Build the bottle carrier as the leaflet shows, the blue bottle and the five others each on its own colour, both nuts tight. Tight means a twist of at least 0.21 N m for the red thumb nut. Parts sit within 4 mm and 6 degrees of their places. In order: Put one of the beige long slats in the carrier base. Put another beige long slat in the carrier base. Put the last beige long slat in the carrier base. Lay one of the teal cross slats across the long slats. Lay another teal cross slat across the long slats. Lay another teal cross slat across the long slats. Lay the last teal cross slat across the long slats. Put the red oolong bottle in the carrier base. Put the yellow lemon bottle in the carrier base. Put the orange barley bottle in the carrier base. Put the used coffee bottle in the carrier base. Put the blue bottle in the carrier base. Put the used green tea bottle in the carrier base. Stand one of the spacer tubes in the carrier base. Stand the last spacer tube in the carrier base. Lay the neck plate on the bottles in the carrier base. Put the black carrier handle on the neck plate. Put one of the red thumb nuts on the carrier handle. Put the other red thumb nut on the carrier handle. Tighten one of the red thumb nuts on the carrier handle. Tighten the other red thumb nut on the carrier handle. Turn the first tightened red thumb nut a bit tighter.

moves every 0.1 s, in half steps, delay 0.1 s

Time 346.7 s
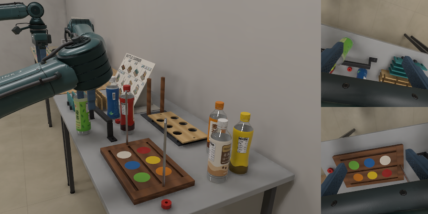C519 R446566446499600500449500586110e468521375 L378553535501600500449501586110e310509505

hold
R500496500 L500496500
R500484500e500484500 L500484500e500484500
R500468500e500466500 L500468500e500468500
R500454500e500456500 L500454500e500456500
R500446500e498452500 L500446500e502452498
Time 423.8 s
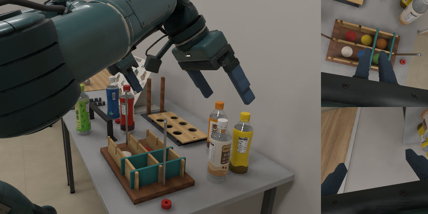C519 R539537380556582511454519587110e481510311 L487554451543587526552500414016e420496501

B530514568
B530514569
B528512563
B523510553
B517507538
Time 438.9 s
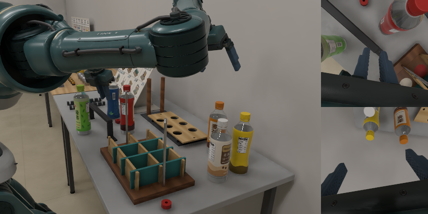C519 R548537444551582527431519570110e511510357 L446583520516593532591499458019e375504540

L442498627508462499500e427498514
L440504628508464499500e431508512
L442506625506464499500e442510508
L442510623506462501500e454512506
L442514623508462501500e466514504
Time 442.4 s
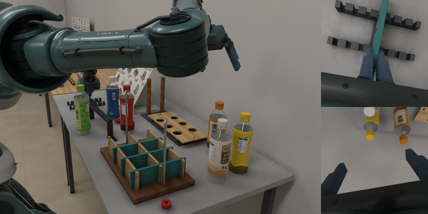C519 R548537444551582527431519570110e511510357 L406611607478587544589499545007e366527542

L500442500e483460505
L500434502e485458505
L500442500e484464503
L500460500
L498480500
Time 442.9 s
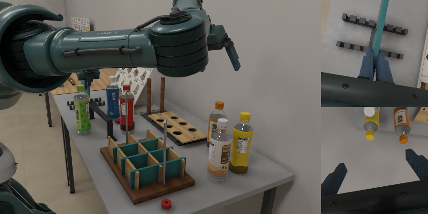C519 R548537444551582527431519570110e511510357 L406597607478587544589499545007e362519543

hold
hold
hold
L508484487502504500500
L515468471502510500500
L526450447500518500500
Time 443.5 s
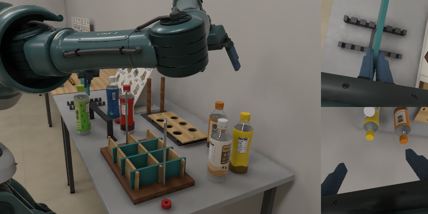C519 R548537444551582527431519570110e511510357 L407594605479587545590499543007e359516543

L534442425498526500500
L543436408500532500500
L548436399500534502500
L550436396500536502500e483456493
L551436394498536500500
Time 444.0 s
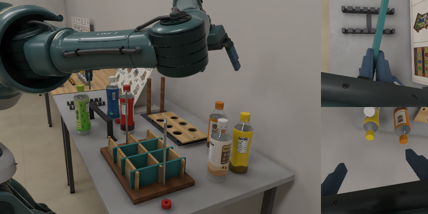C519 R548537444551582527431519570110e511510357 L417578584491586550598499519007e352505542

L551436392498536500500
L551438392498536500500
L551438392498538500500
L553438392500538500500e523460490
L553438390500538502500e533458488
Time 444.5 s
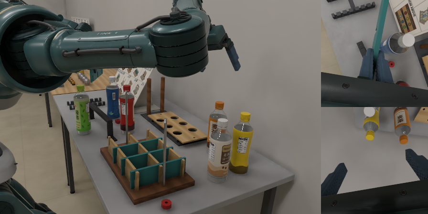C519 R548537444551582527431519570110e511510357 L429562556508587550599499486007e353496540

L553438390500536502500e536454486
L551436390498536500500
L551436392498536500500
L551438392498538500500
L553438390500538500500
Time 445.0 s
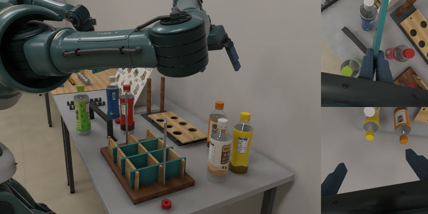C519 R548537444551582527431520570110e511510357 L442546528523587545589501454007e364486536

L552438388500538500500e552456469
L550442388500536500500e555458464
L552460386500538500500e559468466
L552484386500538498500e567480464
L549524392498536498500e572500470
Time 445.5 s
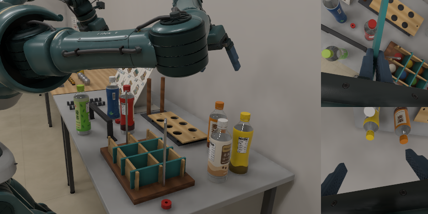C519 R548537444551582527432520570110e511510357 L455533498536586535568501427007e380476526

L543564406498532500500e575518475
L533598430500526500500
L524616449500518500500
L514626465500512498500
L510630476500508498500
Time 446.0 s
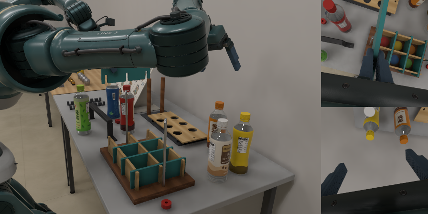C519 R548537444551582527431520570110e511510357 L464553478543587525550501413007e399486522

L505634483498506500500e550570494
L504630489498504500500e545572490
L503620495e537572492
L500606498e529568491
L498582500
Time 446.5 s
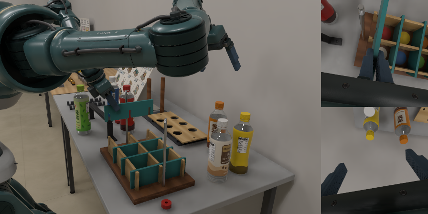C519 R548537444551582527431519570110e511510357 L466586475544587523546500411007e410504520

L498554500
L500526500
hold
hold
hold
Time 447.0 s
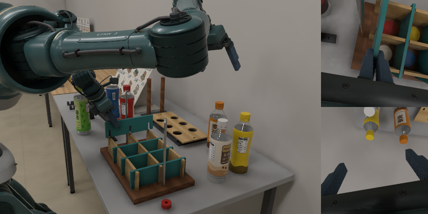C519 R548537444551582527431519570110e511510357 L466596475544587523546500411007e411510519

L500516502500502500500
L500532502
L500540500
L500536500500500498500
L500530500e505520495
